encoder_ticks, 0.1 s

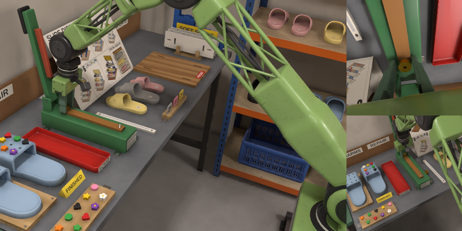R joints 3 47 85 1 43 -9, 986 -52 71, 9 1 -100, -9 100 0, 34. Torso joints 567. Camera 258 909 834, 28 -79 -54, -92 -39 10
2087,2580,3020,2061,2537,1942,34,567

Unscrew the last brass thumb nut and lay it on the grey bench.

2081,2579,3020,2034,2537,2171,34,566
